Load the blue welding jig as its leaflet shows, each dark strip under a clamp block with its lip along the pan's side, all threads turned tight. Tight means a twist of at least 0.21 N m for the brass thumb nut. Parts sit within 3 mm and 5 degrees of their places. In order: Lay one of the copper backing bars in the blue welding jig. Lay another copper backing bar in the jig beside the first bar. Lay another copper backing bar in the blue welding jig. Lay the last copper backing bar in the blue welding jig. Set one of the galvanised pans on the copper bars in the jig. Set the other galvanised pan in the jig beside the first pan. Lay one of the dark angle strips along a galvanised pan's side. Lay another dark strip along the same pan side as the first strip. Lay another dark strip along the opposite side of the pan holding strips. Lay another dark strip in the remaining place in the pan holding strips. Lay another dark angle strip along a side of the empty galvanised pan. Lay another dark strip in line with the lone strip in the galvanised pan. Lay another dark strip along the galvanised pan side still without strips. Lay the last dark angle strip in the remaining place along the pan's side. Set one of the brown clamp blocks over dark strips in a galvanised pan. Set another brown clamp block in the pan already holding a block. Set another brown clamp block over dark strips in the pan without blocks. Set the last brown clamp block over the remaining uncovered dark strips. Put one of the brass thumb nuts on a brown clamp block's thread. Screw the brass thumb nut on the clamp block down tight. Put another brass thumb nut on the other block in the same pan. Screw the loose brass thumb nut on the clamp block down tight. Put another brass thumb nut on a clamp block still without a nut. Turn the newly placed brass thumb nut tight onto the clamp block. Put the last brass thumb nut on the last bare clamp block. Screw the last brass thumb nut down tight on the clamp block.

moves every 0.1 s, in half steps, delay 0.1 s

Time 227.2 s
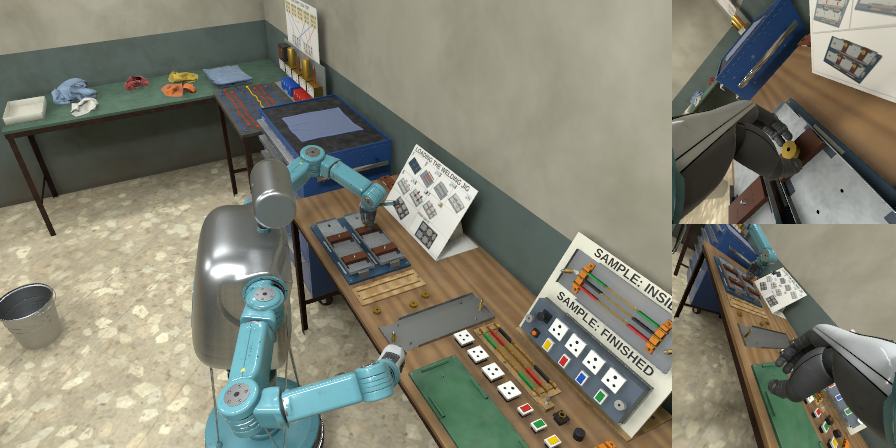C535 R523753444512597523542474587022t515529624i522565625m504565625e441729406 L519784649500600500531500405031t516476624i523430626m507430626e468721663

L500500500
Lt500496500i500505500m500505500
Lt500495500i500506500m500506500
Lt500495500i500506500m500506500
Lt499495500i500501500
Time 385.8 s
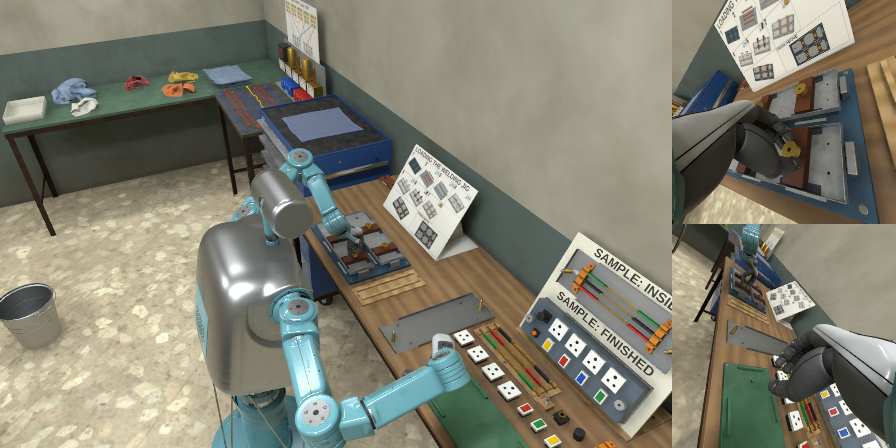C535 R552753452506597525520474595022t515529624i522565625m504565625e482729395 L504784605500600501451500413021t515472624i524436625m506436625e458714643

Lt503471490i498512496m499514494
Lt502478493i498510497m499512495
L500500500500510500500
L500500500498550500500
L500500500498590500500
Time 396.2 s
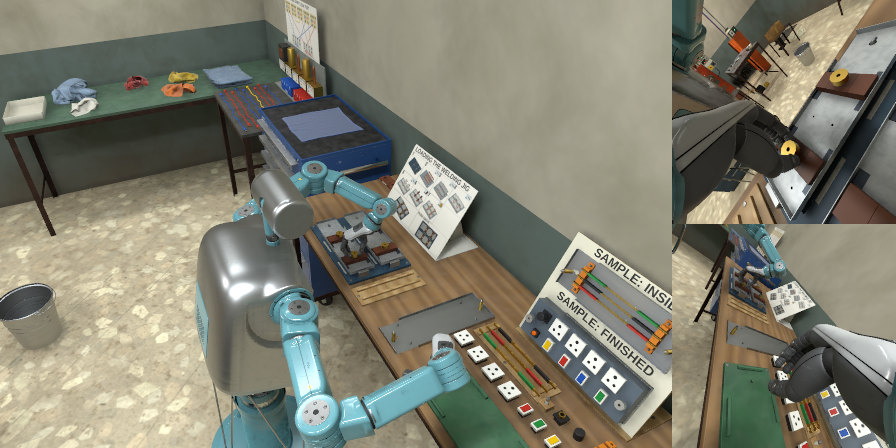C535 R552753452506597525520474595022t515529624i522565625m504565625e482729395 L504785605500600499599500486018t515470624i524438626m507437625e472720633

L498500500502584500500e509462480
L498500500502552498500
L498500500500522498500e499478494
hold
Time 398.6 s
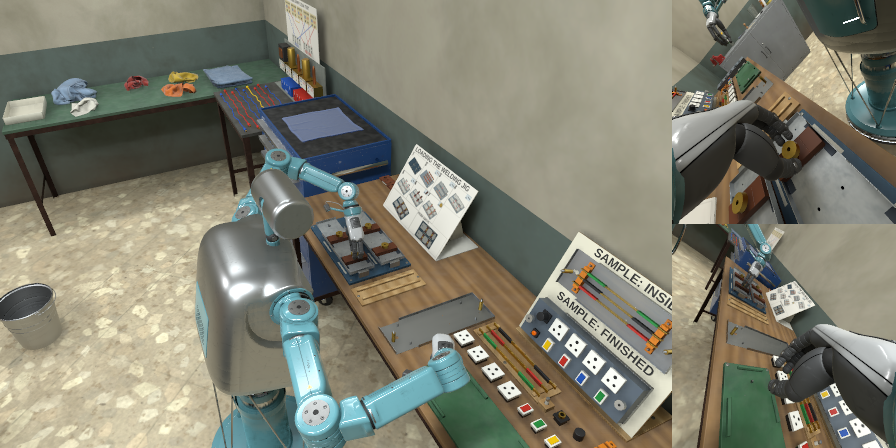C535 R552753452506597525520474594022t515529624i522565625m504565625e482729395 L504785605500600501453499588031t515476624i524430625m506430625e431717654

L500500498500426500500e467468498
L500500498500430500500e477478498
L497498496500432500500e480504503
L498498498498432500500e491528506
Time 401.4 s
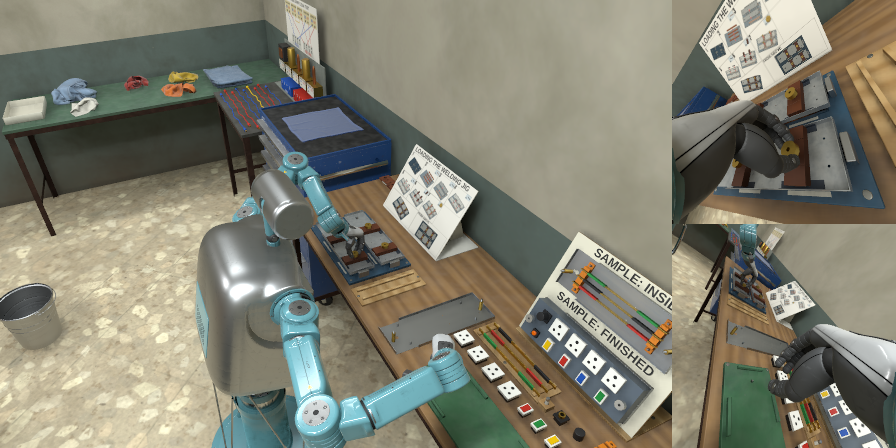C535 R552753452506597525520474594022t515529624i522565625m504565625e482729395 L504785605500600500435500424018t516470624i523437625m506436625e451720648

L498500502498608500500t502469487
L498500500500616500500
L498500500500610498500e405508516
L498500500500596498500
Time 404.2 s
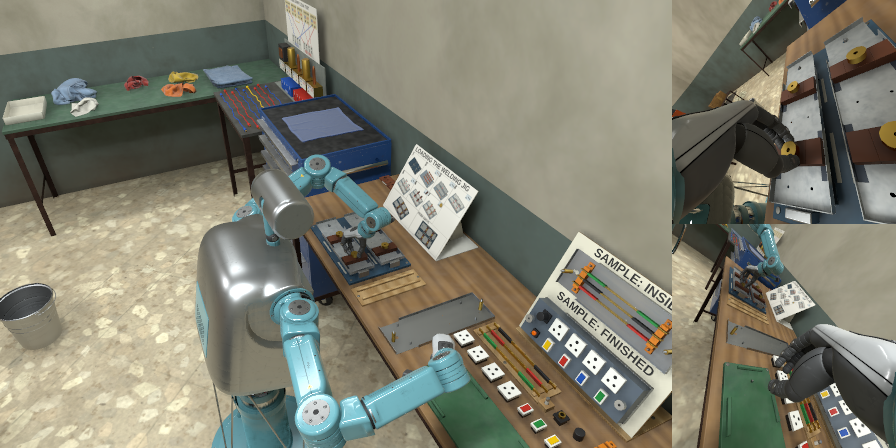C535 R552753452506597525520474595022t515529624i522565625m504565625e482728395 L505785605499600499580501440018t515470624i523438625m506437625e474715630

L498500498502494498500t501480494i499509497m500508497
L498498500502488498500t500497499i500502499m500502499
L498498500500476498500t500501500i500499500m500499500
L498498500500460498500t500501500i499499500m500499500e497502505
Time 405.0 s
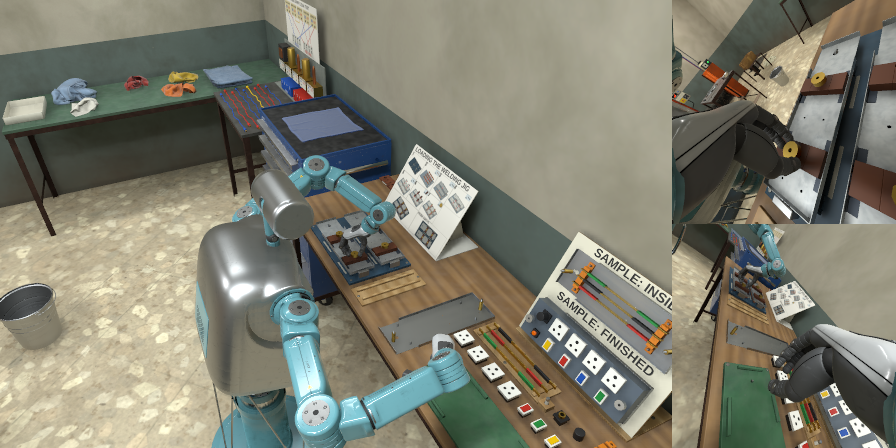C535 R552753452506597525520474594022t515529624i522565625m504565625e482729395 L504785605500600500600500497026t514474625i523434625m506433625e471717634

L500500502500390500500t501502500
L500500502500390500500m500499500e443500544
L500500502498390500500t500499500
L500498500500390500500e421498548
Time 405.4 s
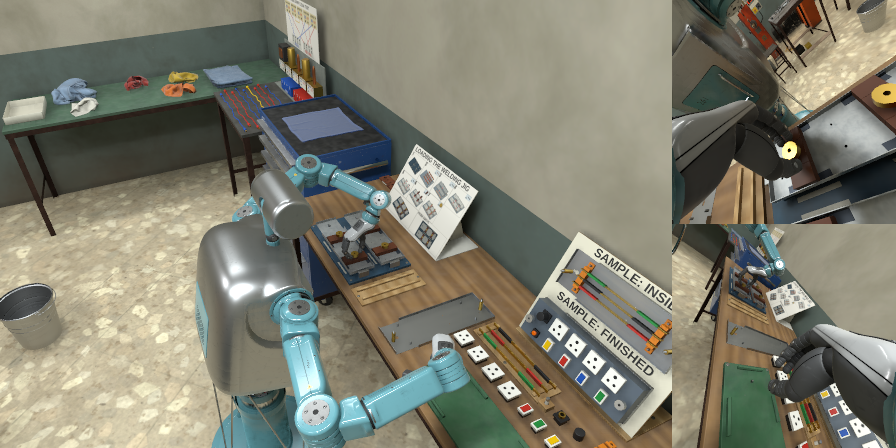C535 R552753452506597525520474594022t515529624i522565625m504565625e482728395 L504785605500600500571500570031t515477625i523430626m506431625e460718643

L500500500500390500500
L498500500500390498500
L498500502500390498500
L498500500500392498500
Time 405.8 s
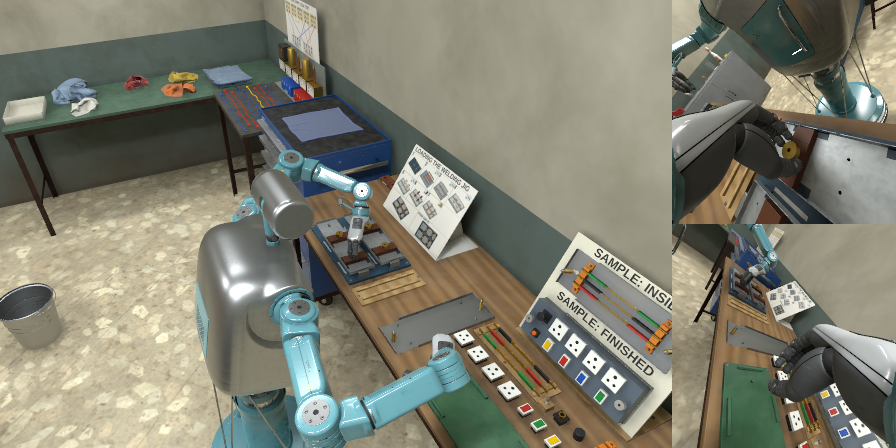C535 R552753452506597525520474594022t515529624i522565625m504565625e482729395 L504785605500600501499499600031t515476625i523430626m506431625e441718652

L500500498500400498500
L500498498500408498500e442478504
L500498500500418500500
L498498498498426500500e471484499
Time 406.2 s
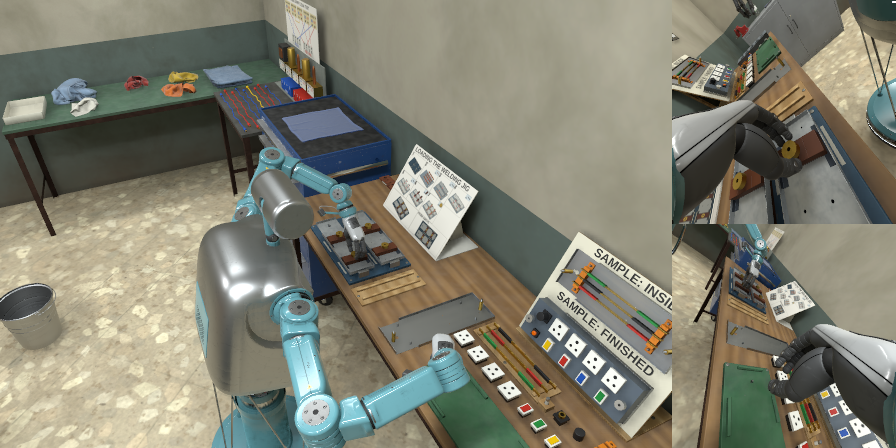C535 R552753452506597525520474594022t515529624i522565625m504565625e482728395 L504785605500600501434499575031t515476625i523430626m506431625e428714653

L498500498498432500500e476506504
L500502498498432500500e485528509
L500502500500424500500e499538508
Re502508500 L500500500502418500500e515540506
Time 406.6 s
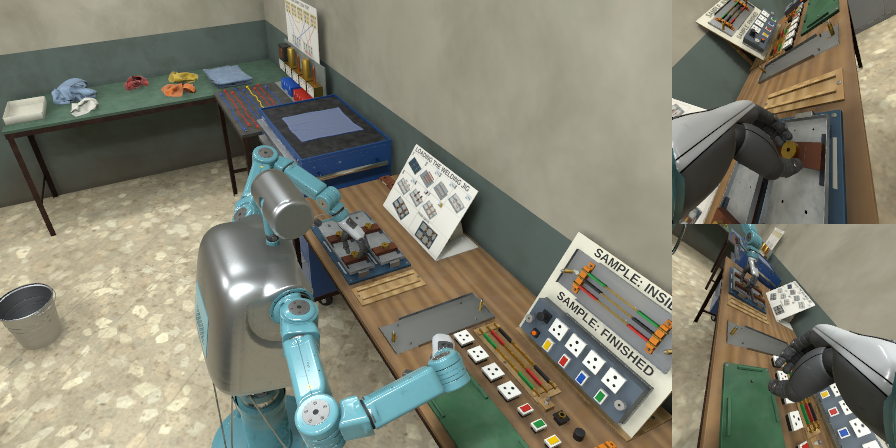C535 R552753452506597525520474594022t515529624i522565625m504565625e482729395 L504785605499600500406499534031t515476625i523430626m506431625e425718654

L502498502502408498500e542534499
L502498502500398498500
L502504500500398498500
L504502499500408500500
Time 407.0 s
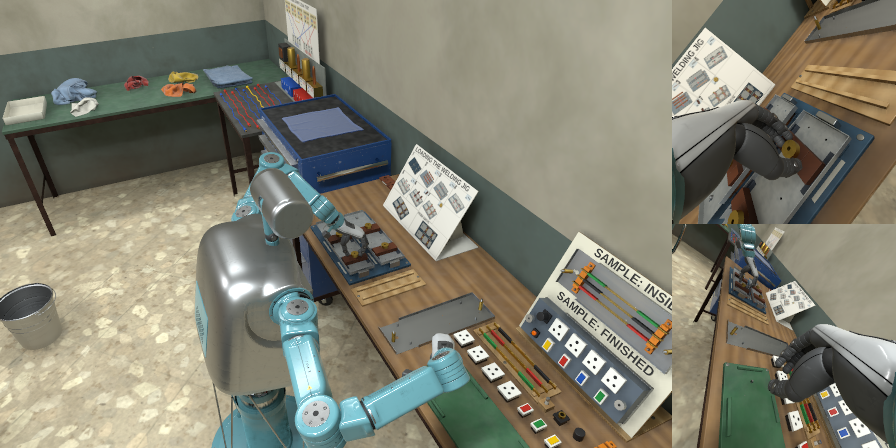C535 R552753452506597525520474595022t515529624i522565625m504565625e482729395 L504785605500600500406500466031t515476625i523430626m506431625e438722653

L502502498500434500500
L500500500502468502500
L498502500502492502500
hold
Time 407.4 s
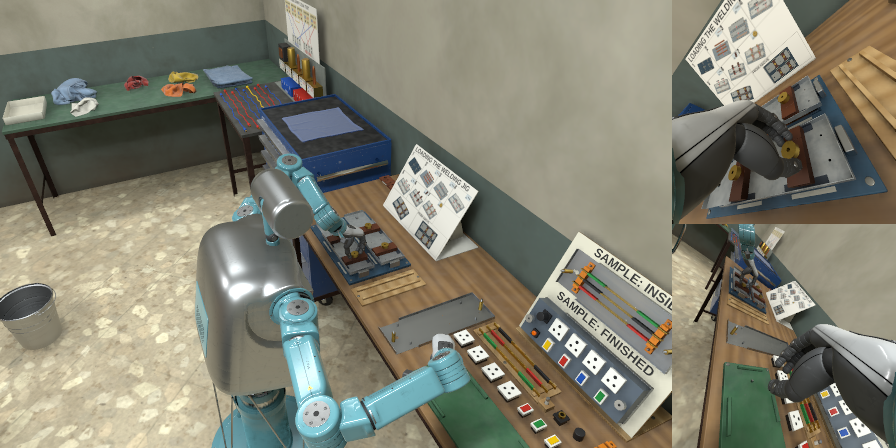C535 R552753452506597525520474595022t515529624i522565625m504565625e482729395 L504785605500600500426500433031t515476625i523430626m506431625e448722650

hold
Lt500497500i501504500m500502500
Lt500494500i501506500m500505500
Li500506500
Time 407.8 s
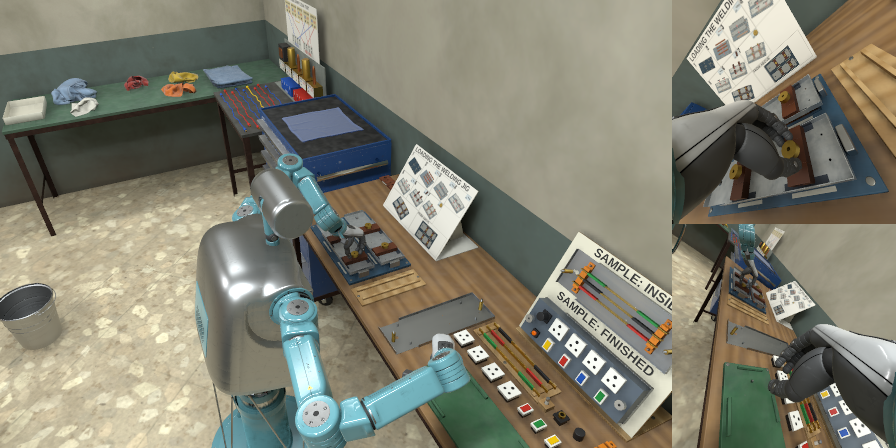C535 R552753452506597525520474595022t515529624i522565625m504565625e482729395 L504785605500600500425500433025t516474625i524433626m506433625e448722650

Lt500495500i500506500m500505500
Lt499500500i500501500m500505500
Lt500498499i500503499m501500500
Lt501485496i498508498m500505498
Lt502475492i498513496m500509496
L500500500500508500500t503475491i498513495m499510495
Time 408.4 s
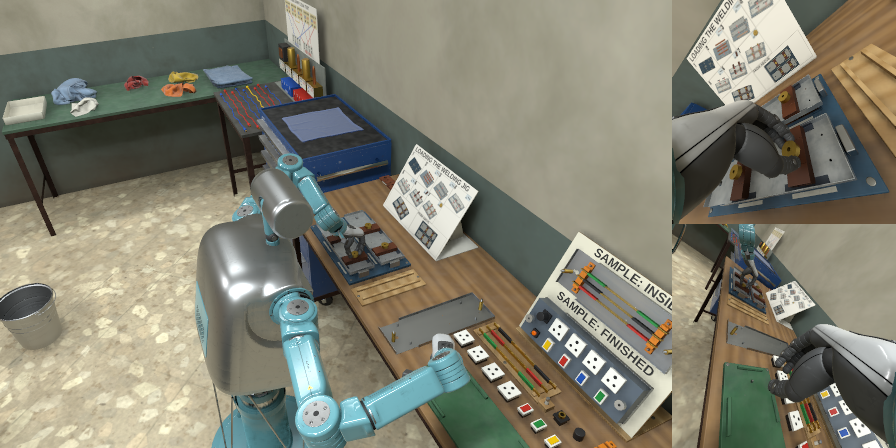C535 R552753452506597525520474594022t515529624i522565625m504565625e482729395 L504785605500600500425500434020t515471624i524436626m506436625e448722650

L500500500498546500500i498515495m499511495e446498519
L500500500498588500500
L500500500500606500500t503476492m500510496
L500500500500604500500t504472489i497517494m500512495e410504517
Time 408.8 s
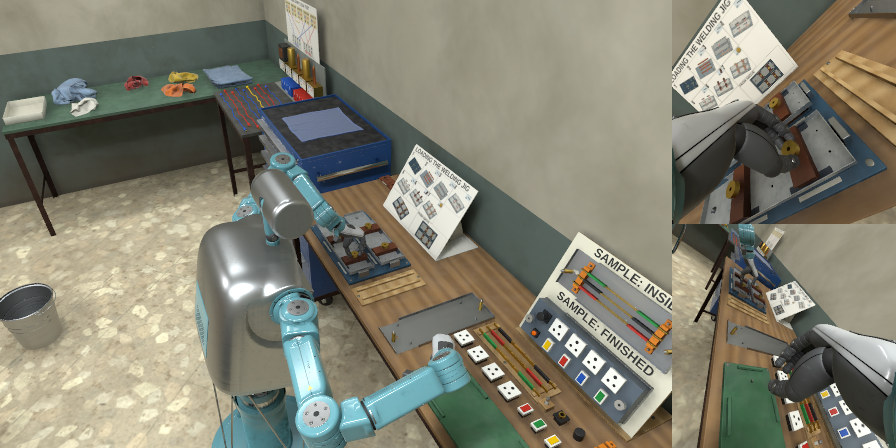C535 R552753452506597525520474594022t515529624i522565625m504565625e482729395 L504785605499600500405499470018t515470624i525436626m506437625e432723654

L500500498500596500500t504469487i496518493m500514494
L500500498498588498500t504467486i496519493
L500500498498582498500
L500498498500580498500
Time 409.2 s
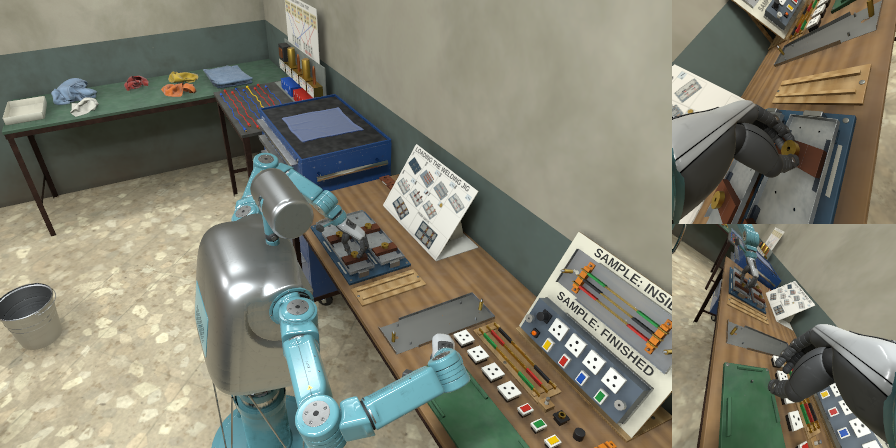C535 R552753452506597525520474594022t515529624i522565625m504565625e482729395 L504785605499600500407499536018t514470624i524436626m507437625e424723655

L500500498502578500500t505467486
L500500498500580500500e529522501
Re500500500 L500500498500592500500e548534498
L498500498500606500500
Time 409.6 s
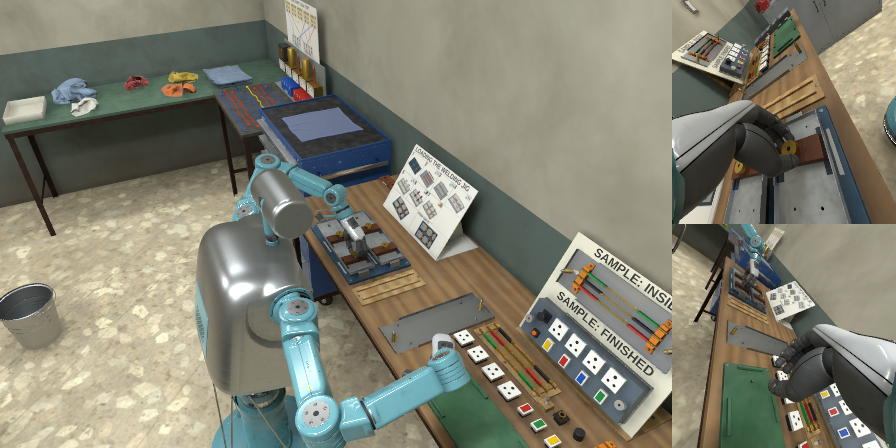C535 R552754452506597525520474594022t515529624i522565625m504565625e482730395 L504785605500600500441500581018t514470624i524437626m507437625e430727655

L498500498500614500500
L498500498500616500500
L498500498500618500500e598502465
L498500498500618500500t507467486m499515493
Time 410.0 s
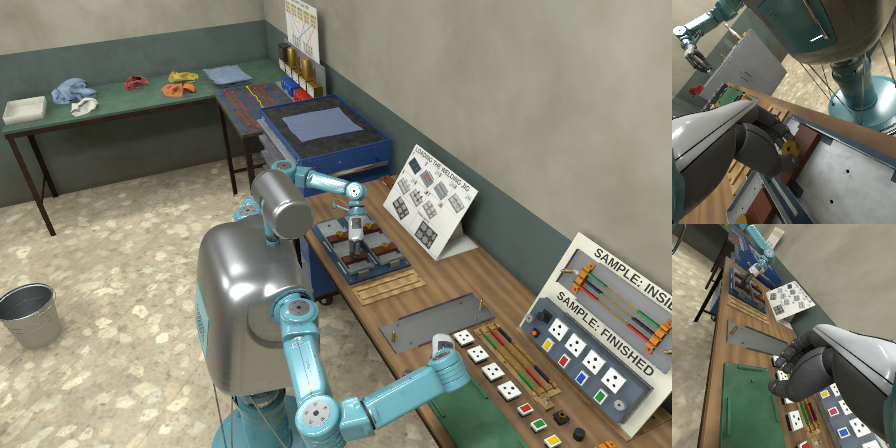C535 R552753452506597525520474595022t515529624i522565625m504565625e482729395 L505785605500600500519500598018t514470624i524437626m507437625e449730650

L498500498502616500500e589486452
L498500500504616499500
L496500501504618499500e567484452
L496500503502618500500e559464451
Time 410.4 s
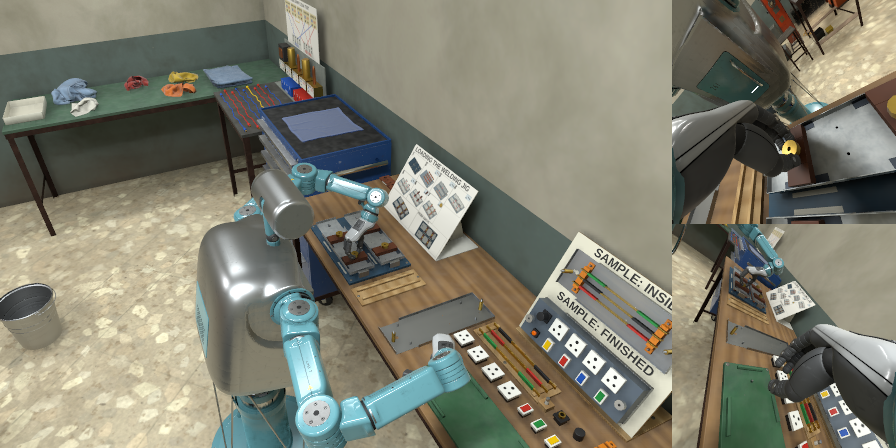C535 R552753452506597525520474595022t515529624i522565625m504565625e482729395 L505785605501600499586500551017t517470624i524437626m507439624e466728640

L498500502502616500500t503466485m499512494e545442454
L498500502504614499500e532450462
L499500504504604499500e521458470
L499500504502590500500e509460480
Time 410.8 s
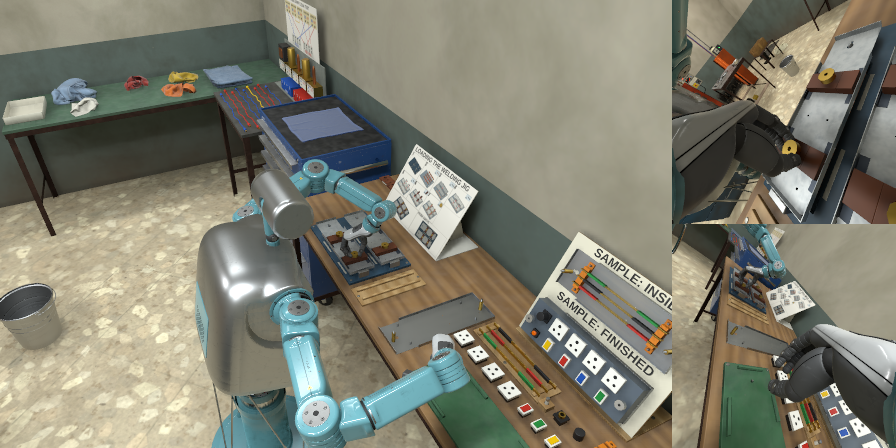C535 R552753452506597525520474595022t515529624i522565625m504565625e482729395 L504785605500600500596500470017t517470624i524437626m506439624e473718632

L499500504500558500500
hold
hold
L500500502
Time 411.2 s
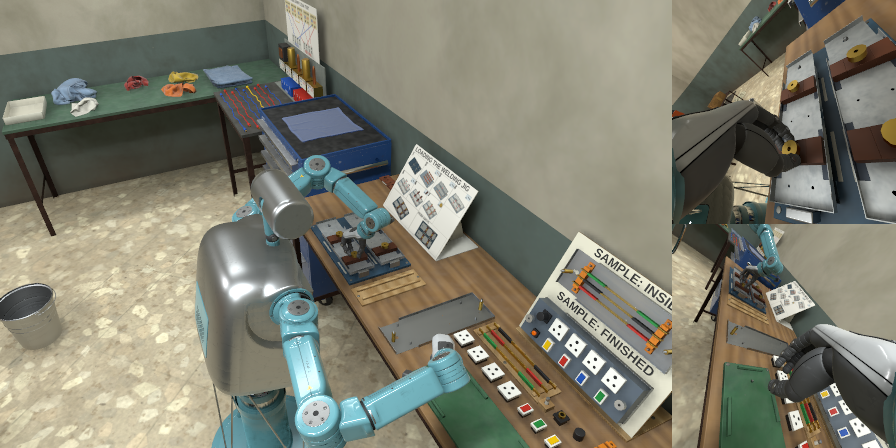C535 R552753452506597525520474594022t515529624i522565625m504565625e482729395 L504785605500600499580500440017t517470624i524437626m506439624e473715631

hold
Lt502479493i498512496m500507497
L501498504500492500500t500496499i500502499m500501499
L501496504500484500500t500501500i500499500m500499500
L500498502502470498500t500501500i500498500m500499500
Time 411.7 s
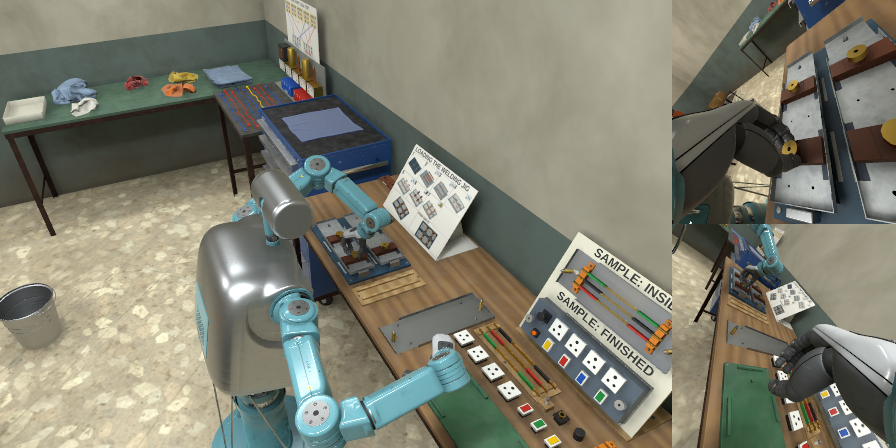C535 R552753452506597525520474594022t515529624i522565625m504565625e482729395 L504785605499600499582500442020t516472625i525436626m506438625e473715631

L500498502502448498500t501501500i500498500m500498500e497502505
L500500502500418500500t501501500i500497500m500498500
L500500502500394500500t501504499i500495500m500494500e483514521
L500500500500384500500t499503499
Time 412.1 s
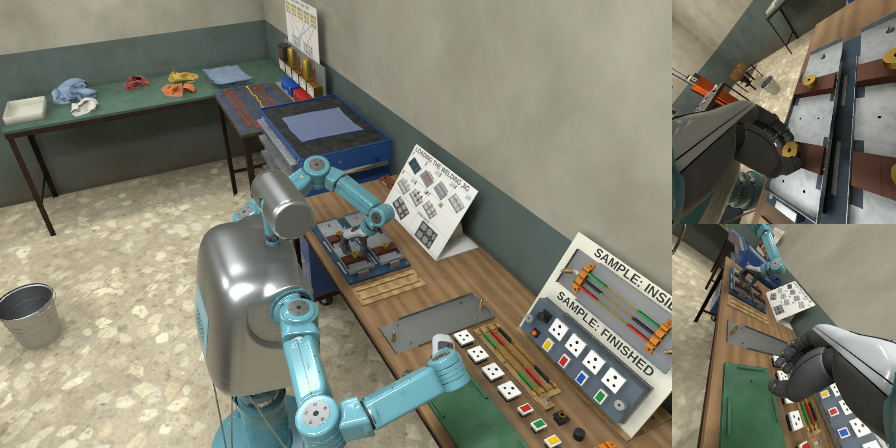C535 R552753452506597525520474594022t515529624i522565625m504565625e482729395 L504785605500600500599500484025t516474625i524433626m506435625e472717633

L500500500500384500500t499502500e460506537
L500500500498384500500t499500500i499500500
L502498500500384500500e431504550
L500500500500384500500e421498550
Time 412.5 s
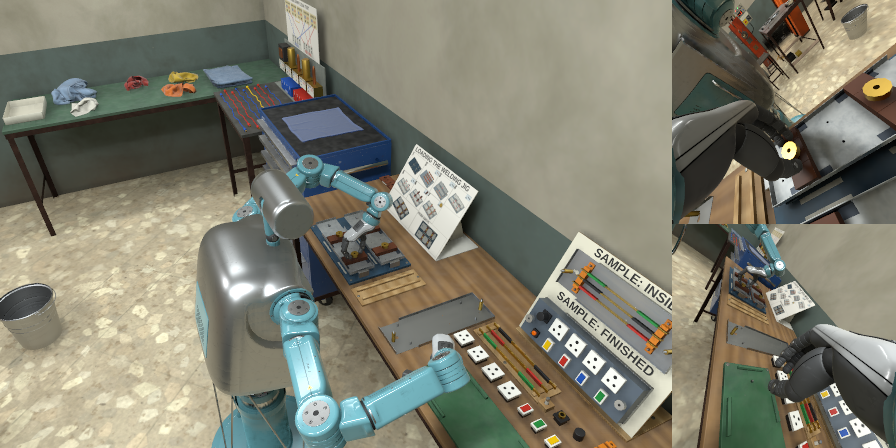C535 R552753452506597525520474594022t515529624i522565625m504565625e482729395 L504785605500600500577500564032t516477624i524430626m506430625e461719642

L500500500500384498500t500499500
L498500502500384498500e402498545
L498500502498384500500
L500498500500384498500
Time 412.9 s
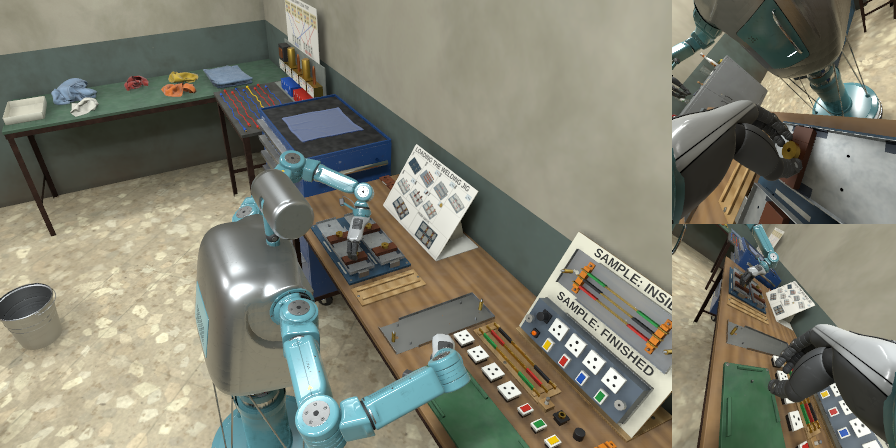C535 R552753452506597525520474594022t515529624i522565625m504565625e482729395 L504785605499600501503499600031t516476624i523430626m506430625e442718651

L500500498500392498500
L500498498498410498500
L498498498500426498500
L498500498500432498500e468494501
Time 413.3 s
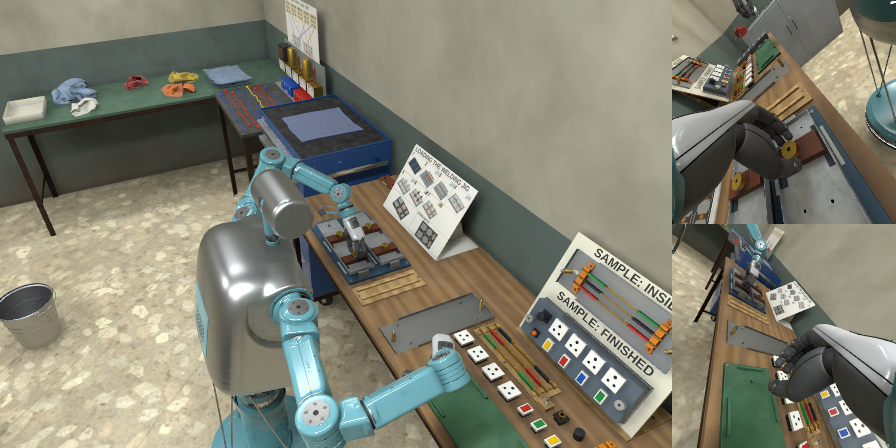C535 R552753452506597525520474594022t515529624i522565625m504565625e482729395 L504785605499600500436499577030t516476624i523430626m506430625e428716654

L497500496500432500500e473514507
L500500498498430500500e483532509
Re502502500 L502500500500430500500e495536507
L502500502500424500500
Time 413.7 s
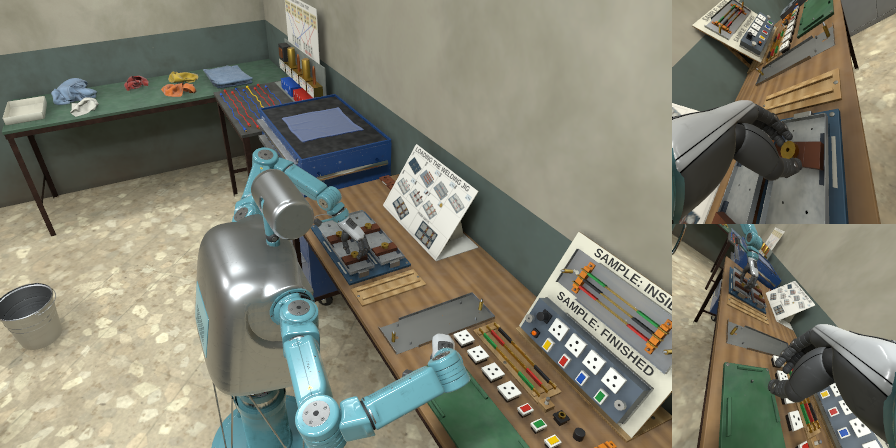C535 R552753452506597525520474594022t515529624i522565625m504565625e482730395 L504785605499600500407499537030t516476624i523430626m506430625e424721655

L502500502500414500500
L502500500500406498500
L502500500500396500500
L500502500502390500500
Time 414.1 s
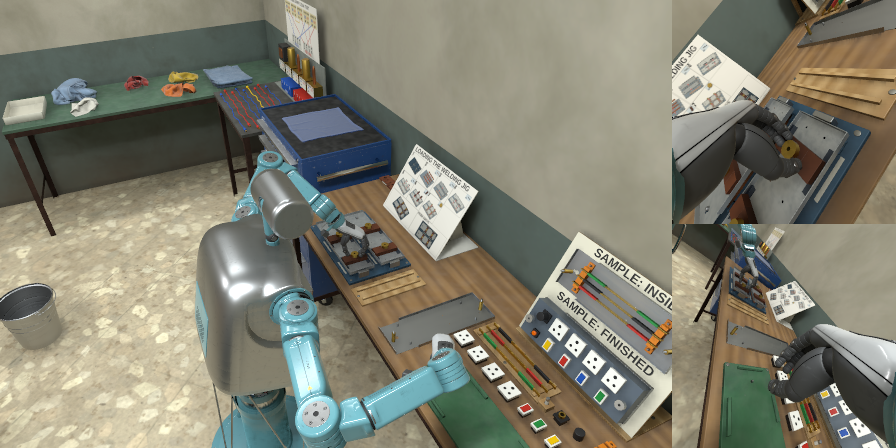C535 R552753452506597525520474595022t515529624i522565625m504565625e482729395 L504785605500600499403499475030t516476624i523430626m506430625e436721653

L500502500502398500500e615484458
L500500500502418500500
L500500500502452502500
hold
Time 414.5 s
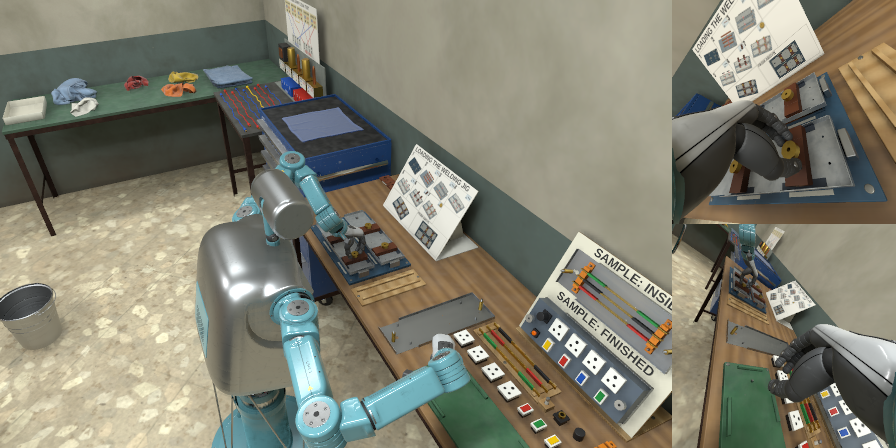C535 R552753452506597525520474595022t515529624i522565625m504565625e482730395 L504785605501600500439500421030t516476624i523430626m506430625e454719646

hold
hold
hold
Lt500497500i500504500m500502500
Lt500495500i500506500m500504500
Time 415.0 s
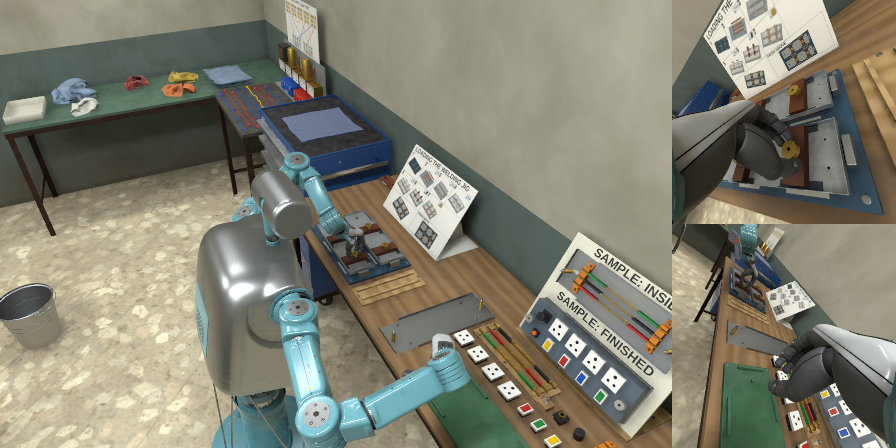C535 R552753452506597525520474594022t515529624i522565625m504565625e482730395 L504785605500600500441500419029t516475624i523431626m506431625e455719646

Li500506500
Lt499496500i500506499m500504500
Lt499501500i500501499m500504500
Lm500504501
Lt500501500m500501501
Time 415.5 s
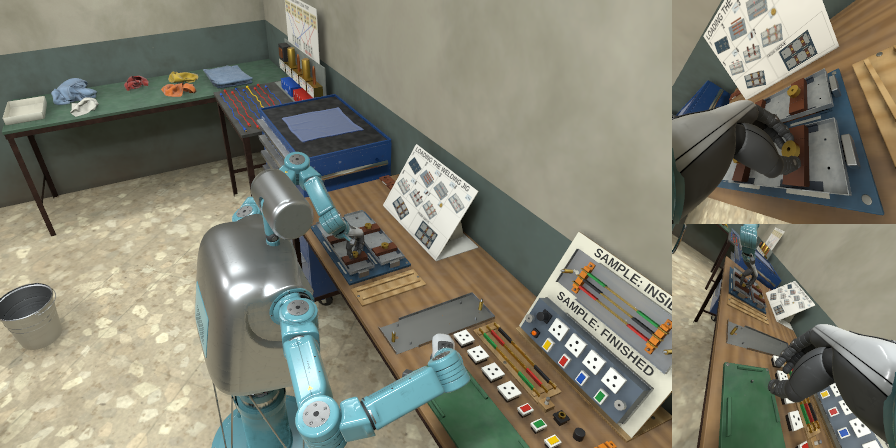C535 R552753452506597525520474594022t515529624i522565625m504565625e482730395 L504785605500600500441500419023t515474624i524435625m506437626e455719646

Lt501486497i499508499m500505498
Lt502476493i498512497m500509495
Lt502479494
L500500500500510500500t503478492i498513496m500509496
L500500500500548500500
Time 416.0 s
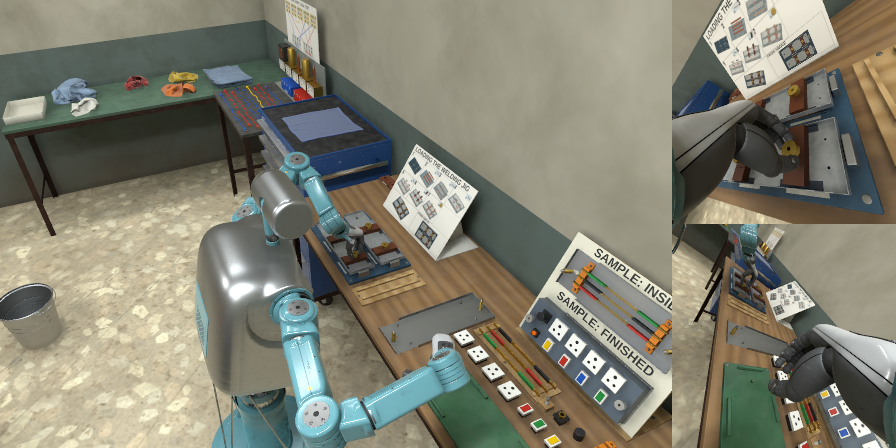C535 R552753452506597525520474594022t515529624i522565625m504565625e482730395 L504785605500600500441500419018t515470624i523436626m506437625e454719646

L500500500498586500500e409506538
L500500500498604500500m499509496
L500500498500606498500t503475491i498515495m499510495
L500500498500602498500t503472489i498516494m499512494e410510517
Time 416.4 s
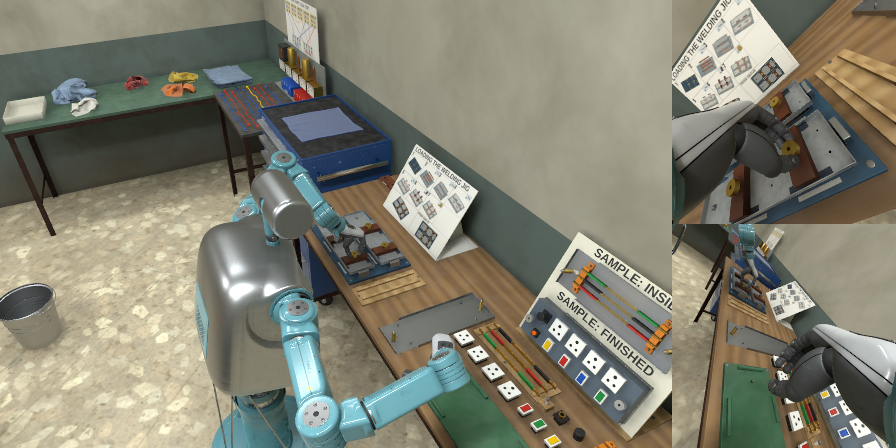C535 R552753452506597525520474594022t515529624i522565625m504565625e482730395 L504785605499600500406499467018t515470624i524436626m506438625e433722654

L500500498500596500500t504469487i497518493m500513494
L500498498498588500500e464494502
L498498498498582500500
L500498498500578498500m499513494
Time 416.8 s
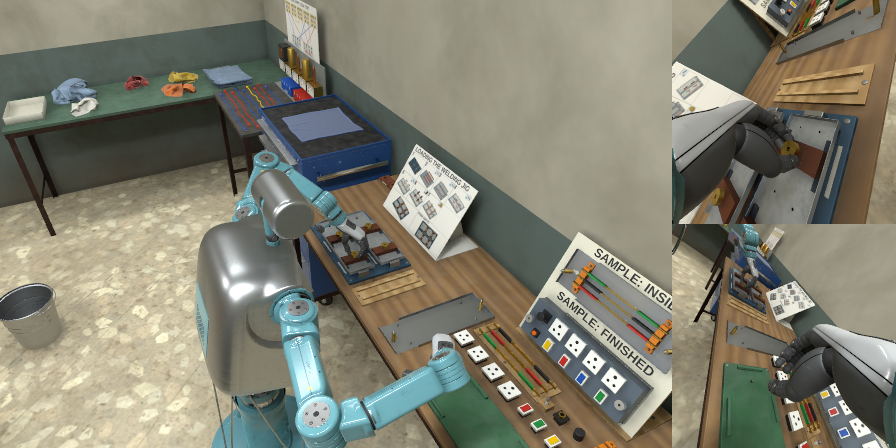C535 R552753452506597525520474594022t515529624i522565625m504565625e482729395 L504785605499600500406499533018t514470624i523436625m507438625e424721655

L500498498500578498500e511522502
L500498498500580500500e527538502
L500498498500584500500e538540500
L500498498500594500500
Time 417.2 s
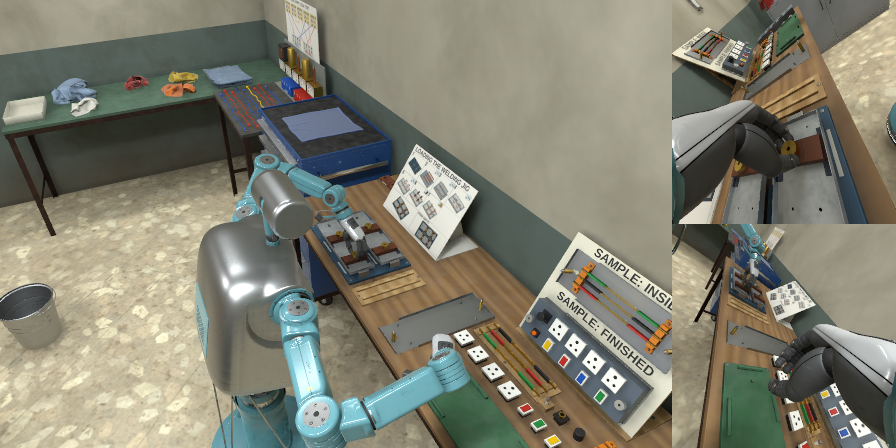C535 R552753452506597525520474595022t515529624i522565625m504565625e482730395 L504785605500600500438500579017t515469624i523436625m506438625e429727655

L498498498500604500500t504470488m500512495
L498498498500610500500t503478492i499515495m500508496
L498498498500610500500t502478492i499514495e592502470
L498498498500610500500t502475490i499516494m500509496
